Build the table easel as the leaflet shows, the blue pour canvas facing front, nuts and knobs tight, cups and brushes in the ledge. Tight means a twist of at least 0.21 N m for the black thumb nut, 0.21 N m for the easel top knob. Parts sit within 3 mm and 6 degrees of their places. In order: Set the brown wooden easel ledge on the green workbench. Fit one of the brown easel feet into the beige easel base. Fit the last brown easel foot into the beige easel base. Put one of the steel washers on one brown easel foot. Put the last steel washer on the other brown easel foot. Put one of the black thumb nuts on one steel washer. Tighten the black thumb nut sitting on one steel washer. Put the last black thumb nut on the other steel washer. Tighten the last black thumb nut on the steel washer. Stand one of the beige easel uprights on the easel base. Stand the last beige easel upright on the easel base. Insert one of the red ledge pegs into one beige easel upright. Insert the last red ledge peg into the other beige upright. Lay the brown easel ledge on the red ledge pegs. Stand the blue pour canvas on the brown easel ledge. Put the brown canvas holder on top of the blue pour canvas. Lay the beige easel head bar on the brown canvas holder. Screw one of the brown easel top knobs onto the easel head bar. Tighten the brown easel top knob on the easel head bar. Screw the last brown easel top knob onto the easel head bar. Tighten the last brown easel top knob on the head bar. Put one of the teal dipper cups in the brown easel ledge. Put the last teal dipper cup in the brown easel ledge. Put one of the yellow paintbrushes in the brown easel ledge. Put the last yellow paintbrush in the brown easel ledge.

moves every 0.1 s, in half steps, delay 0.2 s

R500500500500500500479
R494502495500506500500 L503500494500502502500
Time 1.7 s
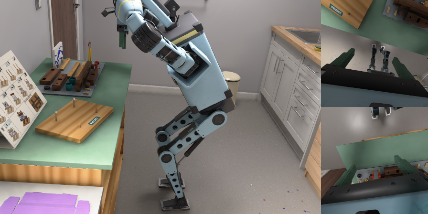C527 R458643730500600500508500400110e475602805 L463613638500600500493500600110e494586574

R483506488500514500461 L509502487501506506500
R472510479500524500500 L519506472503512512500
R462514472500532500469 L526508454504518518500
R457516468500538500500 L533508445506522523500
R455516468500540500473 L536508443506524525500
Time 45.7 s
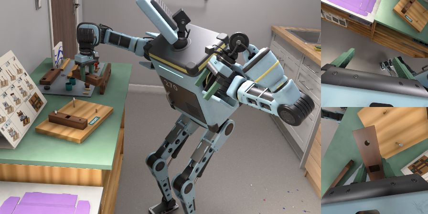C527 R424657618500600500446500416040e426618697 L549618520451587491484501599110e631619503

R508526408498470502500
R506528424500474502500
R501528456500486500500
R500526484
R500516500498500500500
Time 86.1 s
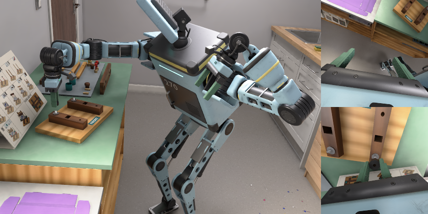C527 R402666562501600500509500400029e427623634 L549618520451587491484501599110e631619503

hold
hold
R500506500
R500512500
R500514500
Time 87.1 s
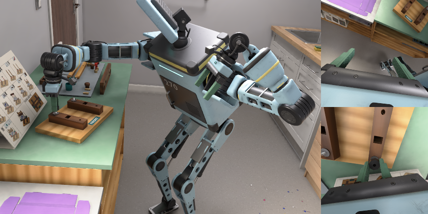C527 R402671562501600500509500400029e427625635 L549618520451586491484501599110e631619503

R500504500
R500508500500500502500
R500510500
R500510500
R500510500
R500510500
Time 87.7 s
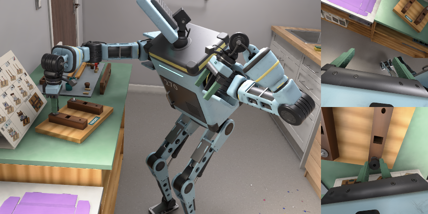C527 R402672562500600500509500400029e427626635 L549618520451586491484501599110e631619503

hold
R500502500
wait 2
R500502500500522500500
R500502500500548500500
R500502500500576500500
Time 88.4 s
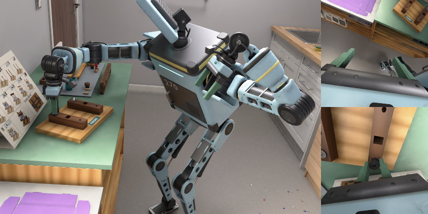C527 R402674562500600500509500400029e427627635 L549618520451586491484501599110e631619503

R500502500500596500500
R500502500500606500500
R500502500498608500500
R500502500498608500500
R500502502500608500500
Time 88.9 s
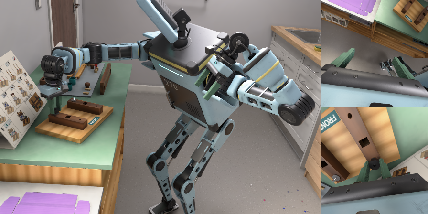C527 R402674562500600501442500419029e427627634 L549618520451587491484501599110e631619503

R500502502500610502500
R500502502500608502500
R500502500500608502500
R500502502500608502500
R502502502500610502500
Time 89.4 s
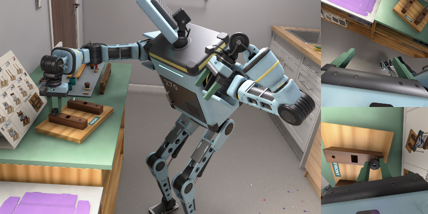C527 R402674562501600501400501505029e427628634 L549618520451587491484501599110e631619503

R502502502500608502500
R502502500500608502500
R502502500500606502500
R502502500500608502500
R502502500500608500500
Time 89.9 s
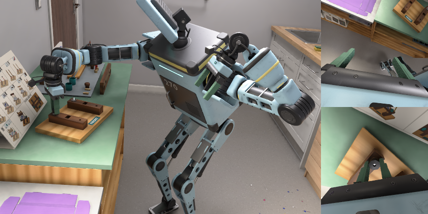C527 R402674562501600500451500587029e427629634 L549618520451587491484501599110e631619503

R502502500500608500500
R502502500500608500500
R502502500500608500500
R502502500500608500500
R502502500500608502500
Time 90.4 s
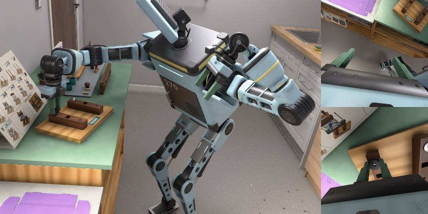C527 R402674562501600500546500589029e427630634 L549618520451587491484501599110e631619503

R502502500500604502500
R502502500498586500500
R502502500498562500500
R502502500500534500500
hold
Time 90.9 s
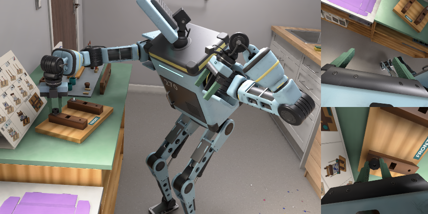C527 R402674562501600500599499516029e427632634 L549618520451587491484501599110e631619503

hold
R500502500500500500513
hold
hold
hold
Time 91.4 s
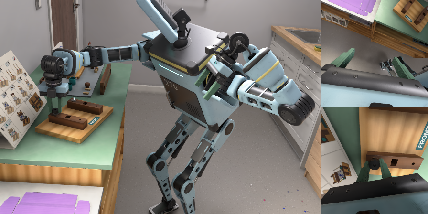C527 R402674562501600500600499500036e428632634 L549618520451587491484501599110e631619503

R500500500500496500500
R500500500500478500500
R500500500500454500500
R500498500500426500500
R500498500500406500500
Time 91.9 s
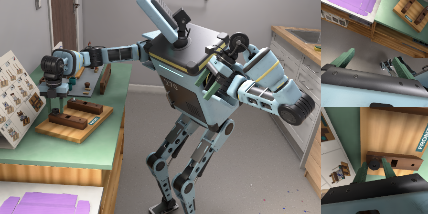C527 R402674562501600500600499507042e428632634 L549618520451586491484501599110e631619503

R500500500500396500500
R500500500500394500500
R500500500500394500500
R500500500500394500500
R500500500500394500500
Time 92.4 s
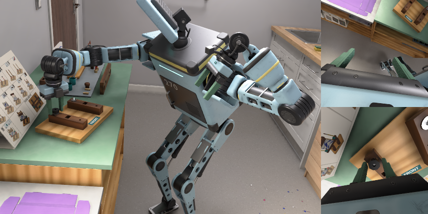C527 R402674562501600500562500579042e427631634 L549618520451586491484501599110e631619503

R500500500500394500500
R500500500502396500500
R500500500502394500500
R500500500500392500500
R500500500500394500500
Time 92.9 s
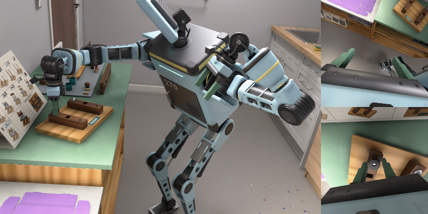C527 R402674562501600500469500595042e427630634 L549618520451587491484501599110e631619503

R500500500500394500500
R500500500500394500500
R498500500500394500500
R500500500502394500500
R500500500502396500500
